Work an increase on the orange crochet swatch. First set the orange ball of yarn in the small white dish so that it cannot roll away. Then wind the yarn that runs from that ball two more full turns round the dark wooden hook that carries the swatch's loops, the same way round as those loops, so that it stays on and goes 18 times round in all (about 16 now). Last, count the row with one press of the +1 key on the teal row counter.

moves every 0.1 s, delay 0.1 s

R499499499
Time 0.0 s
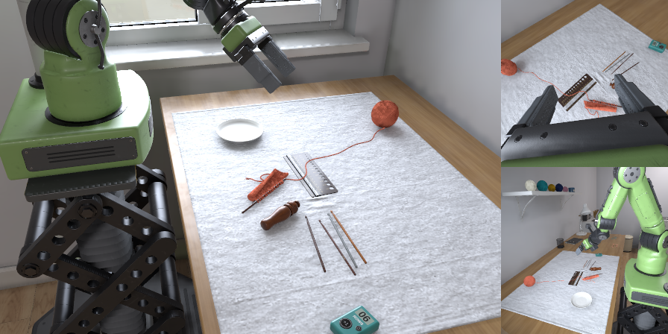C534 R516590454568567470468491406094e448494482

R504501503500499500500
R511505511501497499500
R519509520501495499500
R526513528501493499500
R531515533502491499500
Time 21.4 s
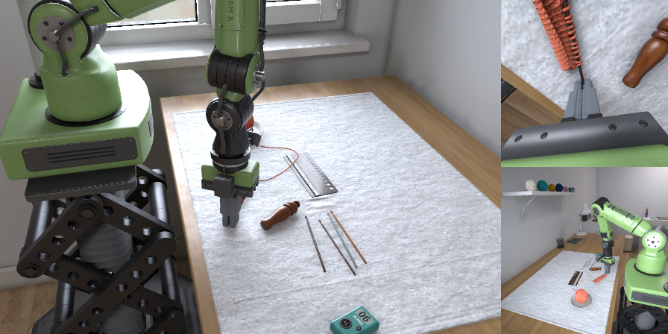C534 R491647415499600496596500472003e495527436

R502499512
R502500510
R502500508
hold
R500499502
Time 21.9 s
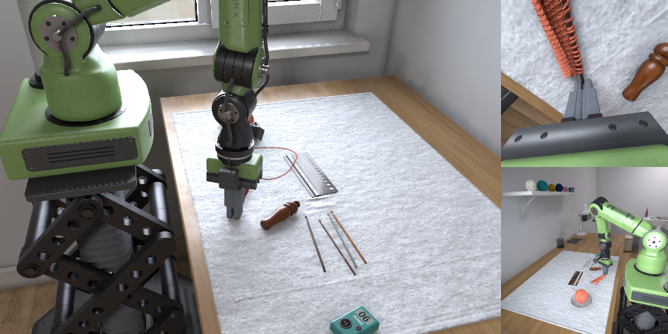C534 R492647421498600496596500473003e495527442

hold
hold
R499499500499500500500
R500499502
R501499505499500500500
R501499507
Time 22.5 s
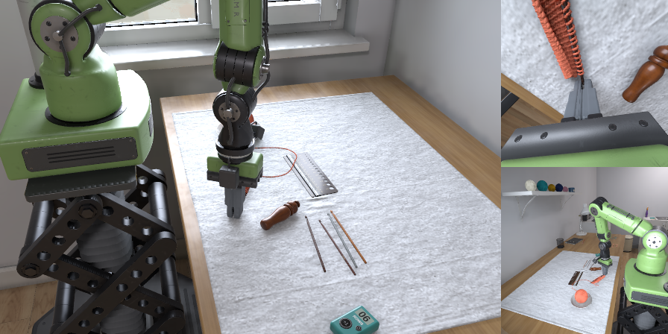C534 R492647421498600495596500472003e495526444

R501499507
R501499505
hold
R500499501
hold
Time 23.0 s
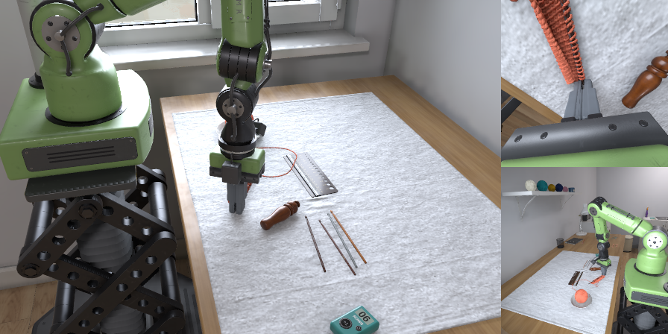C534 R493646424498600495596500472003e495526446

hold
hold
hold
R499500499500500500511
hold
R499499500
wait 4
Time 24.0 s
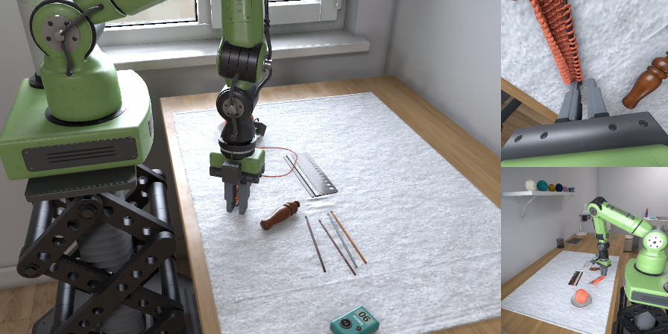C534 R493647424498600495596500473014e495526446

hold
R499491496500500500536
R499483495
R503476504502502499500
R508475516505505498500
R516482528508507496500
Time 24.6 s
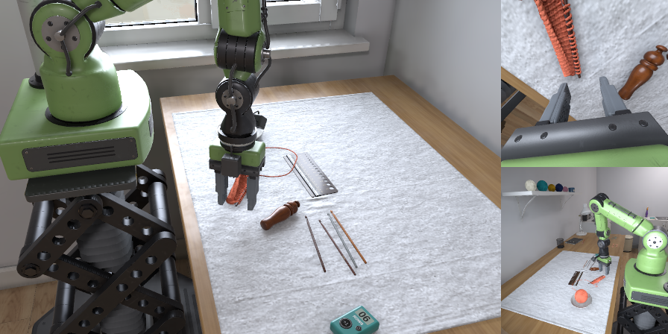C534 R494639425499600497596500471050e490518446

R521492536510509496500
R523497541511510496500
R522498540511510495500
R520498535509509496500
R517498529508507496500
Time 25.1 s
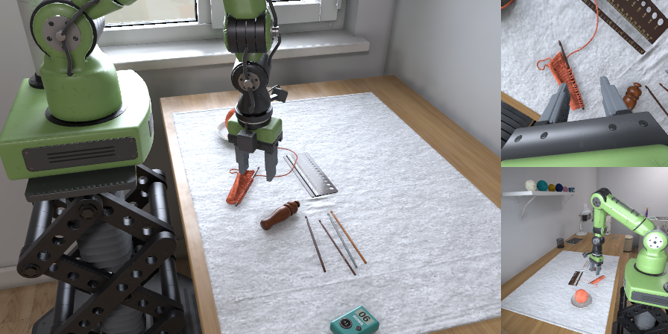C534 R506636444508599514589499455050e489516448

R511498521506505497500
R507498512504503498500
R503498506502502499500
hold
hold
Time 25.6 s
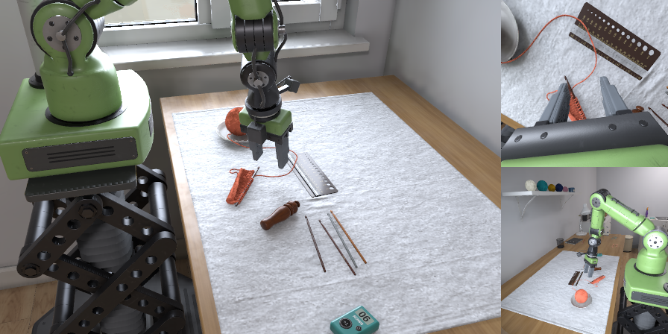C534 R511635453512597521586500448050e489517449

hold
R502500500500503500464
R505502501501506500500e502504505
R508503502501510499500
R510504503501513499500
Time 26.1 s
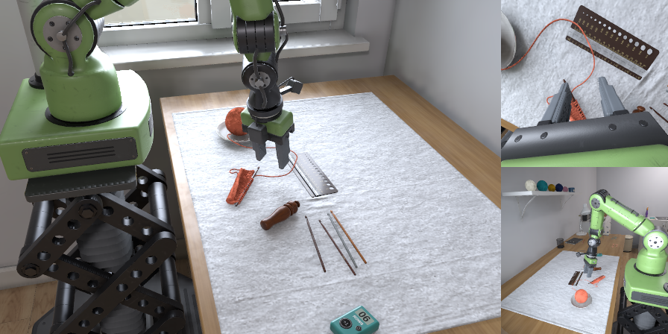C534 R513637453515597520581500441031e490518451

R511504503501514499500
R510504503501515499500
R511505503501515499500
R511506503501515499500
R509510502500513499500
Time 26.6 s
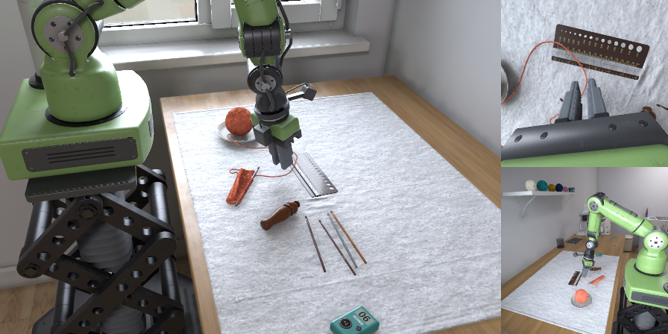C534 R519640455521596517562500421014e492521453

R507512502500510499500
R504511501
R500508500
R499506499
R499504499
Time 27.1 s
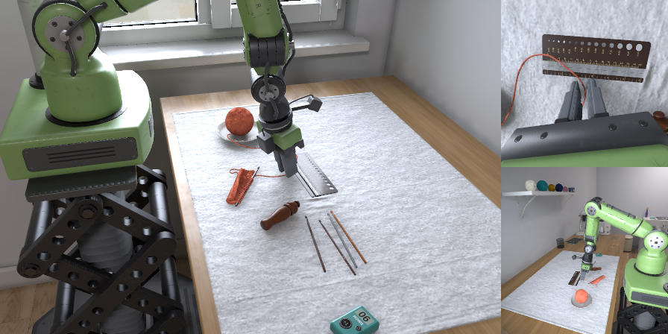C534 R521646456523596515554500416014e494527455

hold
R499500500
hold
hold
R499499499
hold
R500498500
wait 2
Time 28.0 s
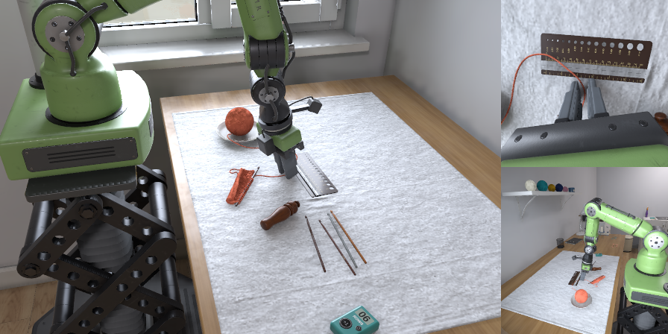C534 R521646456523596515555500416014e494527455

R499499499
R499499499500501500486
hold
hold
hold
hold
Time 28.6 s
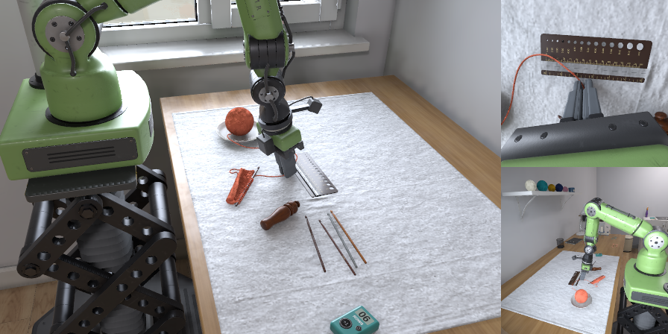C534 R521646456523596515554500416000e494527455

hold
hold
hold
hold
R496499504500496500500
R493498510500491500500
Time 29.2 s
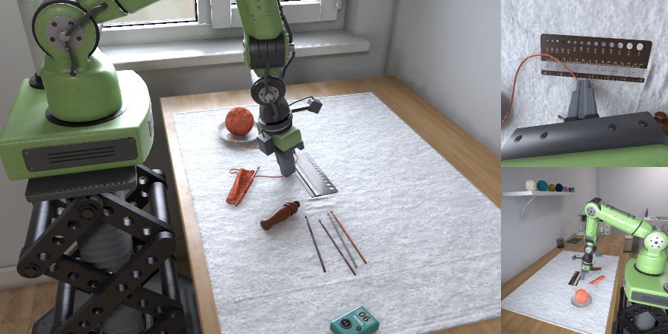C534 R521646456523596515554500416000e494527455

R490498516500487500500
R488498519501484500500
R486498517501482500500
R486498514500481500500
R485498513500481500500
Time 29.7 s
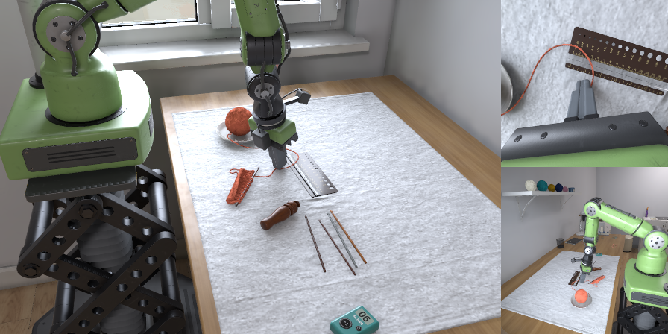C534 R515645464518596521575500434000e493526458

R484499512500481500500
R482499510500481500500
R479496508500482500500
R476489503500487500500
R477481497500494500500
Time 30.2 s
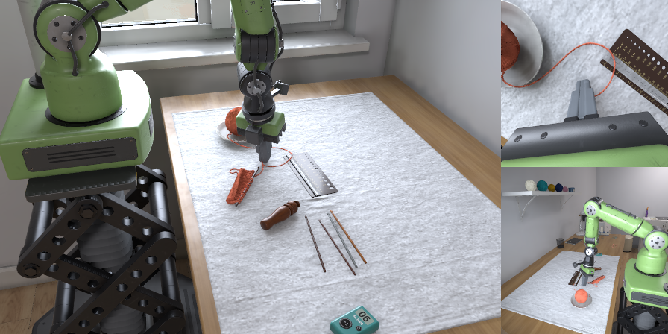C534 R507645470511596525592500460000e492525460

R485475490501501500500e489478495
R493472484501507500500e487476491
R499473480500511500500e486475487
R502475477500513501500e487478485
R506481473500515501500e491484484
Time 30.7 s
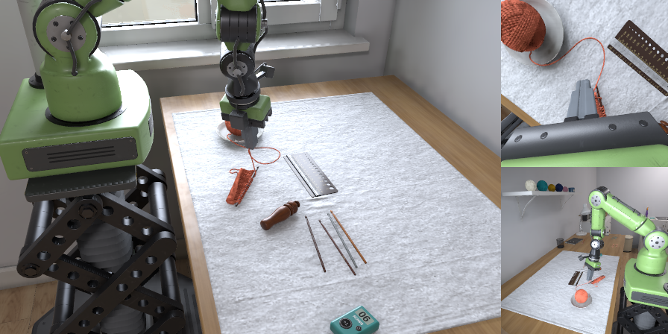C534 R500633464512596525590499457000e486513456

R510488470500517500500
R515498469500517500500
R518504472500516500500
R519511475500515500500
R519515479500514500500
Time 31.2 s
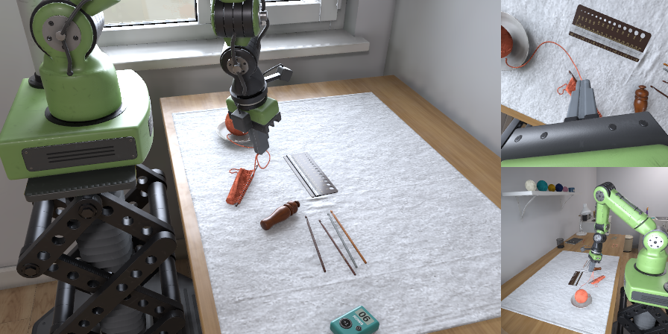C534 R508629448519596520572500431000e486512446

R520520487500511500500
R520524496500508499500
R517523500500506499500
R513519501500505500500
R509513501500503500500
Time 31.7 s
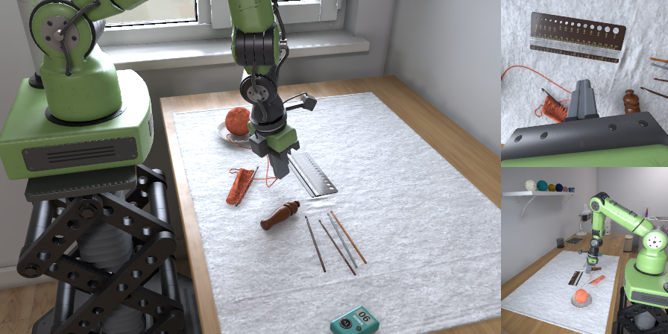C534 R517640444522596517560500420000e493522445

R505508500499502499500
R502503500
hold
hold
hold
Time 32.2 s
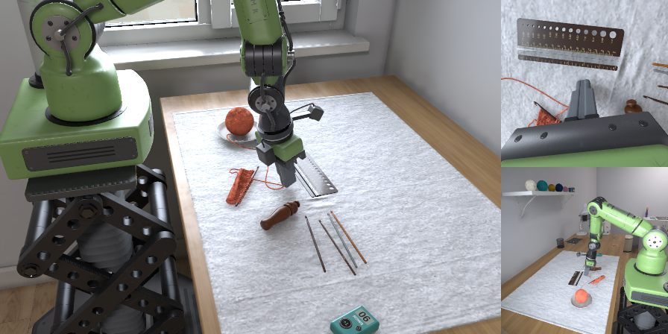C534 R520644444523596515557500418000e495526446

hold
hold
hold
hold
hold
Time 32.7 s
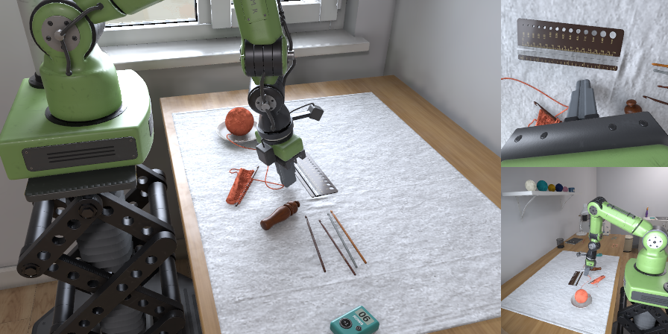C534 R520644444523596515557500418000e495526447

hold
hold
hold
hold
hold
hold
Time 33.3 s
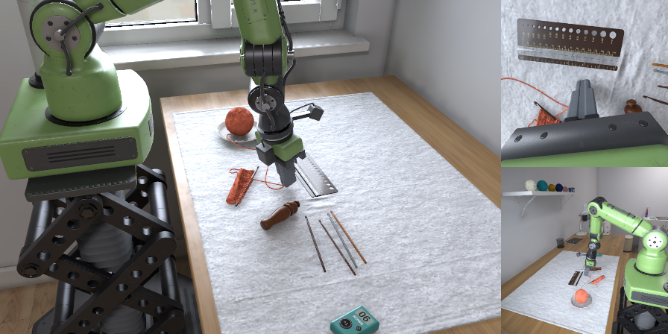C534 R520644444523596515557500418000e495526447

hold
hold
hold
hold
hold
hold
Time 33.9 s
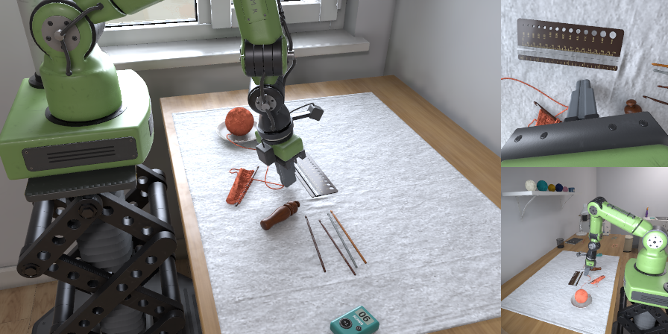C534 R520644444523596515557500418000e495526447

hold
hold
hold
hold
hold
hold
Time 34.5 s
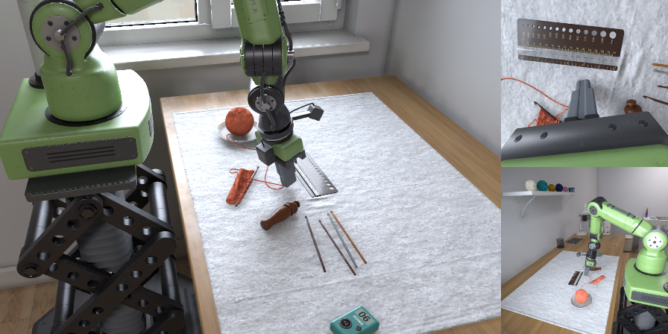C534 R520644444523596515557500418000e495526447

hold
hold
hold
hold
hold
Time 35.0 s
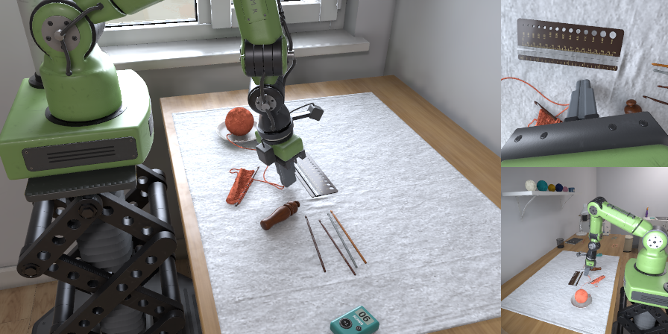C534 R520644444523596515557500418000e495526447

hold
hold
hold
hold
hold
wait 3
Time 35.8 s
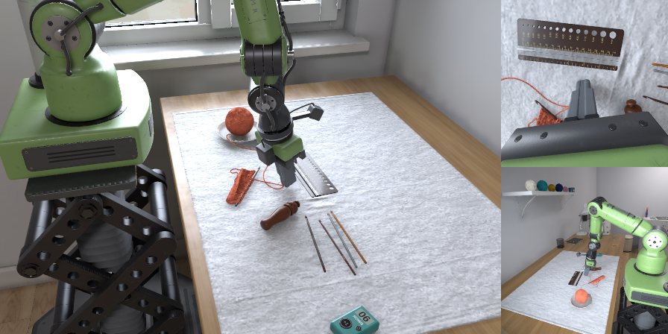C534 R520644444523596515557500418000e495526447

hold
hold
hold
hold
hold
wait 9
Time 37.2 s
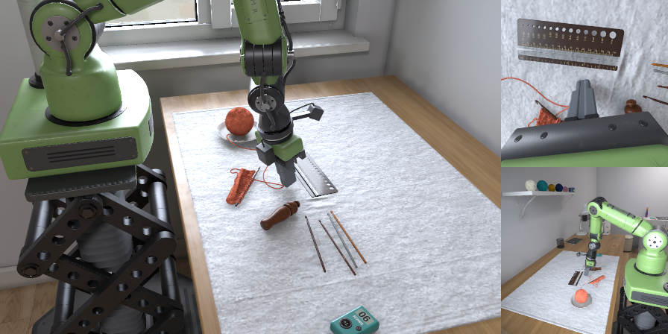C534 R520644444523596515557500418000e495526447

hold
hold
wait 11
R499499499501500500512
hold
R500499499500500500500
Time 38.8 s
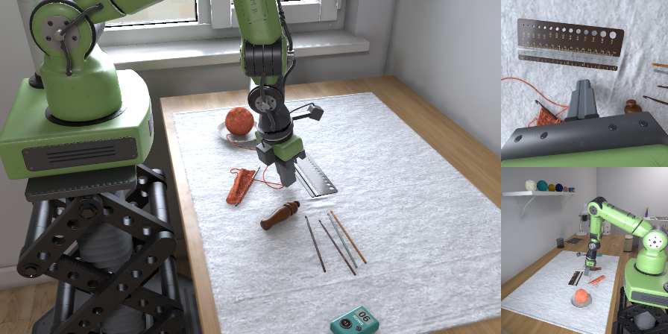C534 R520644444523596516557500418000e495526446

hold
hold
R499498500
hold
hold
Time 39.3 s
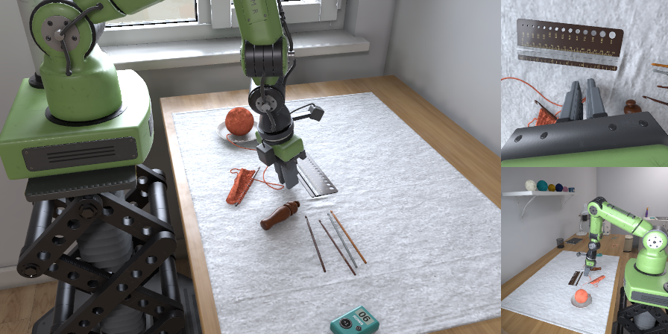C534 R520644444523596516557500418012e495526446

R499498500500500500528
R498491502500497500500
R496484505500494500500
R492484511500489500500
R489488516500486500500
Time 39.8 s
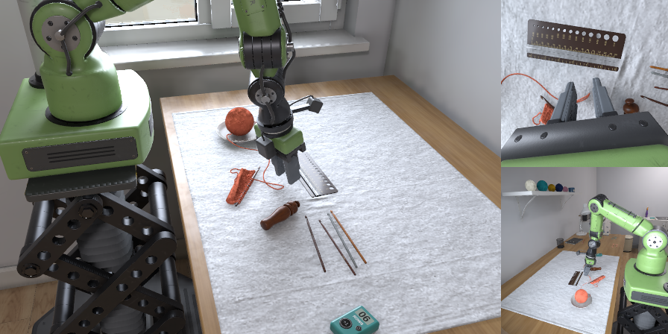C534 R519639446521596517564500423040e492521447

R488492519500484500500
R487494519500483500500
R488495518500485500500
R490496514500488500500
R493497510501491500500
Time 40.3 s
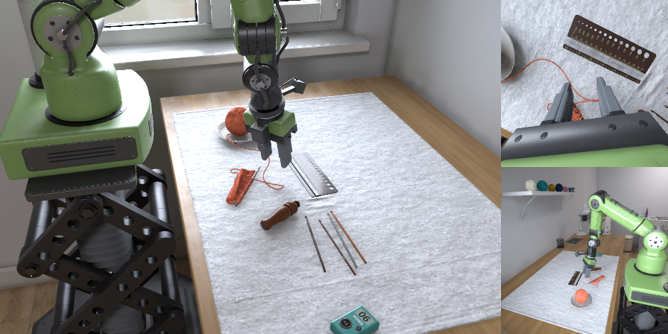C534 R513636456516596522583499444040e490518451

R496497506501494500500
R498498502
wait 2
R499499499
R499499500500499500474
R498501503499496501500
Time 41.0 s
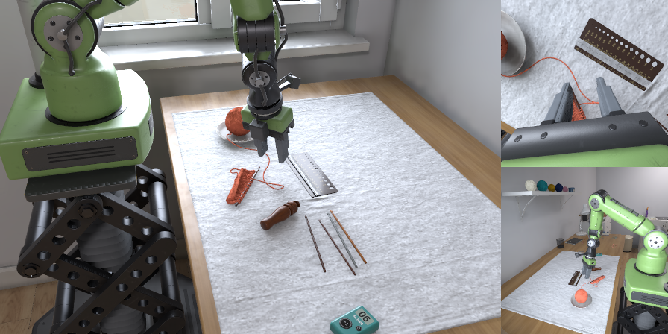C534 R512636458515596524585500448040e490518451

R498504508499493501500
R497507513499489500500e502508515
R496509516498487500500e502510517
R497512515498488501500e504512514
R498515512499490501500
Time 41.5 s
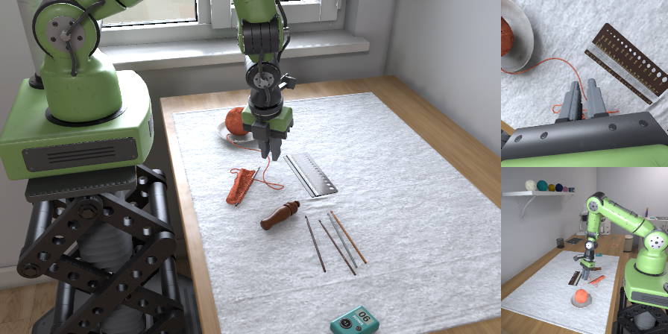C534 R511639463510597523592500462014e491521457

R498514506
R499510501
R499505499
R499502499
hold
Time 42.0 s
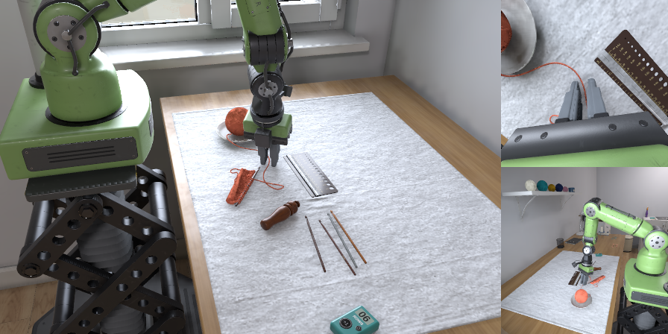C534 R511646466507597523595500470014e493527459

hold
R500499500
R500499500500499500500
hold
hold
R499499499500500500486
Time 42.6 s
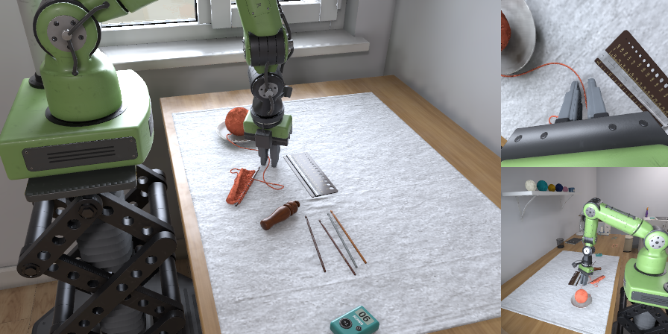C534 R511646466507597523596500471014e493527459

hold
hold
hold
hold
hold
hold
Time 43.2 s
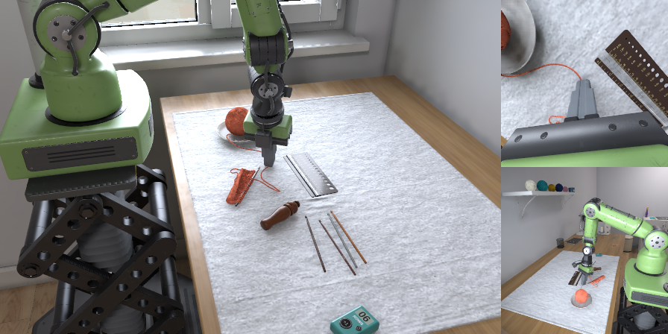C534 R511646466507597523596500471000e493527459

hold
R503495506500502499500
R507492515500503499500
R511492525500504500500
R514494531500505500500
R516496534500505500500
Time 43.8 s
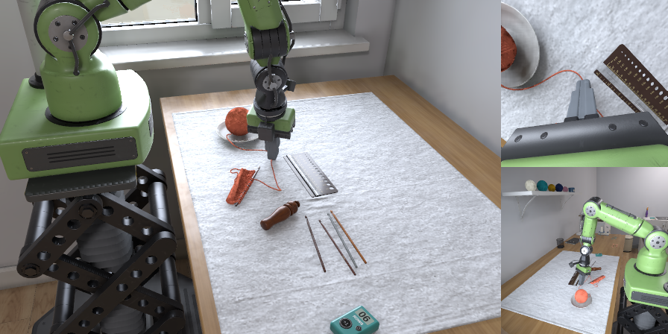C534 R514644472508597523594500467000e492525463

R516498535500505500500
R515501531500505500500
R513503527500504500500
R509503518500503500500
R505502511
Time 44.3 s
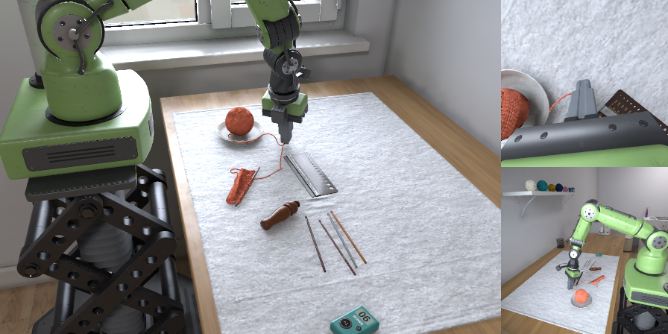C534 R522644489509597522591500459000e490528472

R502500504
hold
hold
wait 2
R499499499500500499512
hold
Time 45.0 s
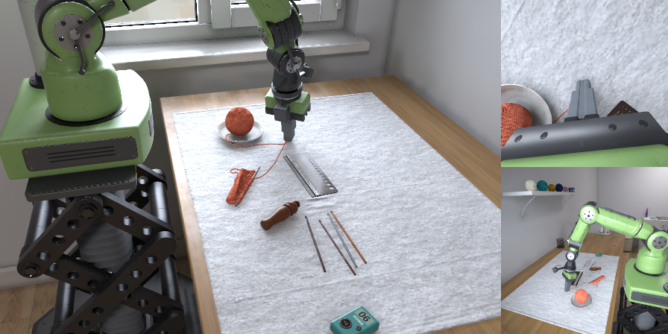C534 R524645493510597522591500458000e490530474

hold
hold
hold
hold
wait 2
R499490497500500500514
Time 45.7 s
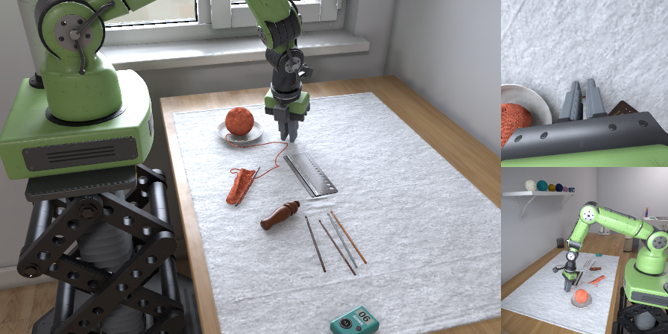C534 R524645493511597522591500458012e490530474

R497482492
R493481480499498501500
R488485469497496502500e495484491
R485491462495496502500
R483496460495495502500
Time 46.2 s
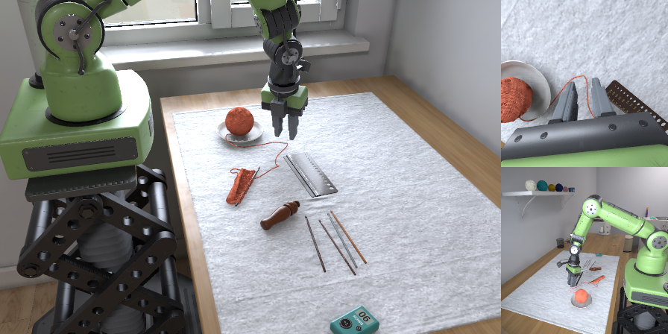C534 R520638483508598519592500461026e488523471

R485500462495496502500
R488502468495497502500
R491502477495498502500
R494501486497498502500
R497500493
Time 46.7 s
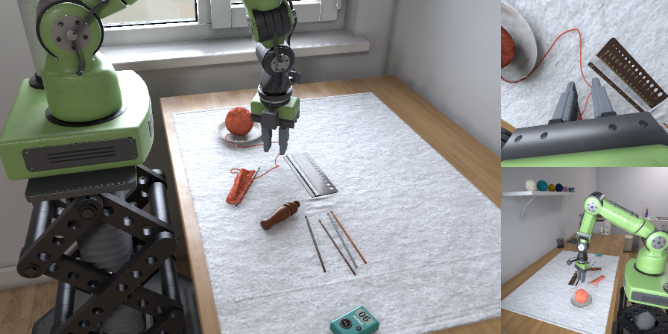C534 R513639467504599510594500467026e488520466

hold
hold
hold
R500500501501497499487
R500501501502493499500
R500502502504489499500
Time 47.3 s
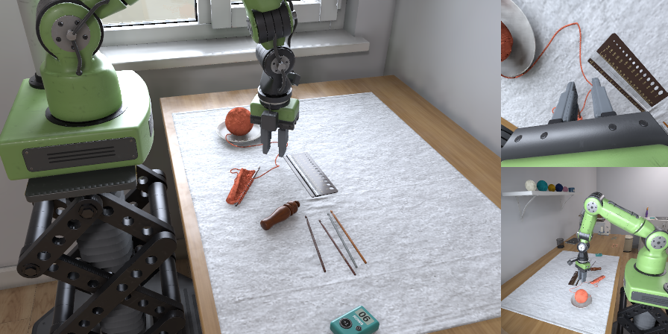C534 R513639467504599511595500470026e489521465

R500503502505486499500
R500504503506485499500
R500505503506485500500
R500506502505486500500
R501506502504489499500
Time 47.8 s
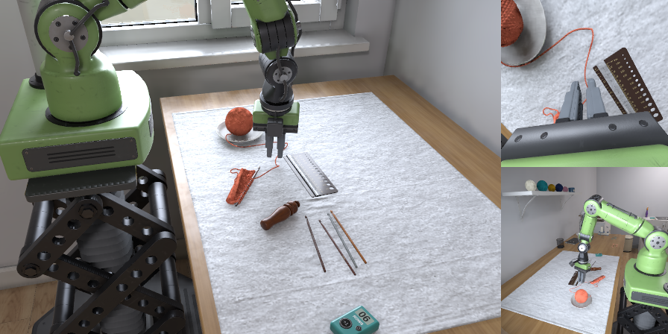C534 R514642468500598521600501496013e492525461

R499507501503493499500
R499507500
R499505499501499500500
R500503499
hold
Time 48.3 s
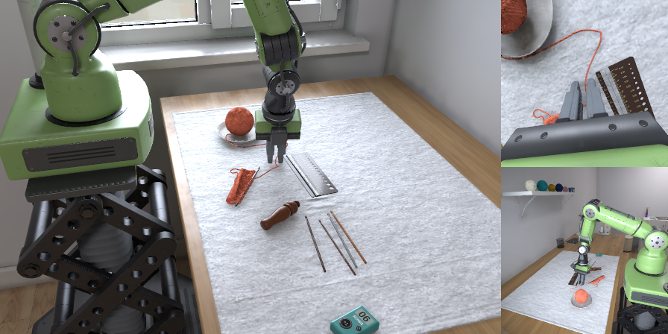C534 R514646469499597524600500505013e494529459

R499499500
hold
hold
R500499499500500500493
R500499499500500500493
R499499499500500500494
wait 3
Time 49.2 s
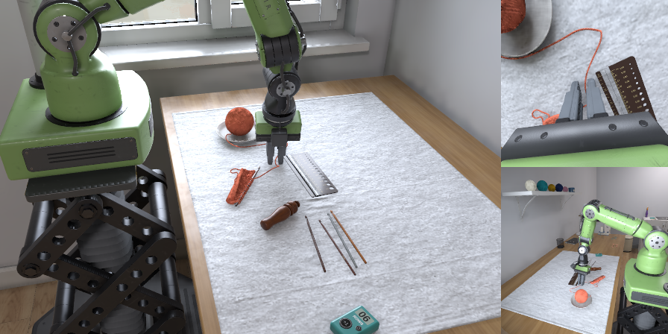C534 R514646469499597524600500505013e494529459

hold
R500499500500500500495
hold
hold
hold
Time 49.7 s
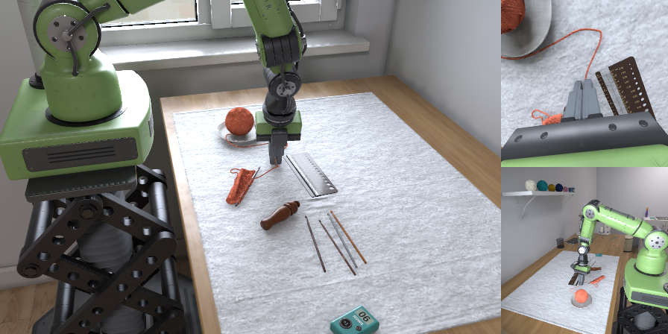C534 R514646469499597524600500505004e494529460

hold
hold
hold
hold
hold
R494498502500499500500
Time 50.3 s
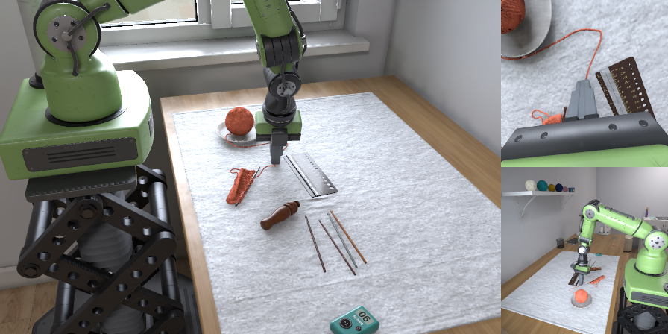C534 R514646469499597524600500505000e494529460

R489498506500498500500
R484499509500496500500
R480499510500494500500
R476499508500492500500e495497514
R473499505500491500500
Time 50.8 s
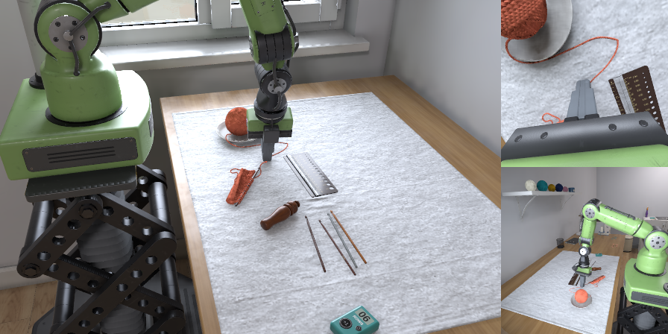C534 R508646472497597524599500510000e493528463

R473499501500491500500
R474499497500492500500
R477498495500494500500
R480498496500495500500
R486499497500496500500
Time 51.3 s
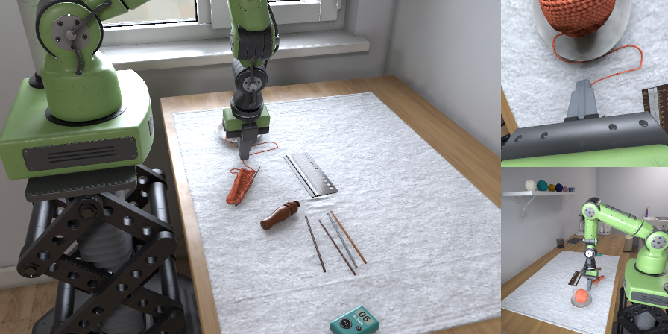C534 R494646473494597523597500526000e491526467

R491500498
R495499498500499500500
hold
hold
hold
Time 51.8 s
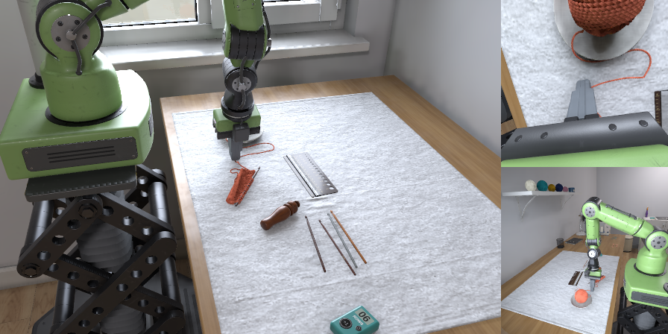C534 R490646472493597523596500529000e491526467

hold
hold
hold
hold
hold
hold
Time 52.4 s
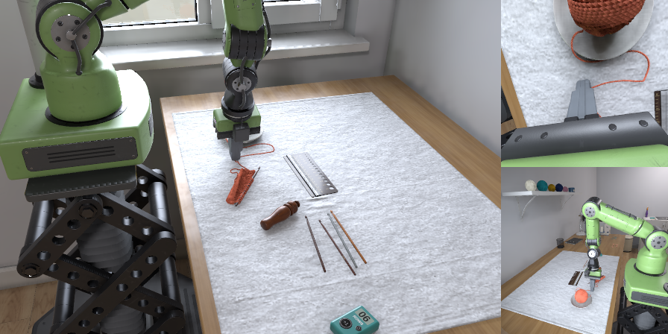C534 R490646472493597523596500529000e491526467

hold
R506499501500503500500
R514499502500506500500
R521499503501508500500
R526497503501511500500
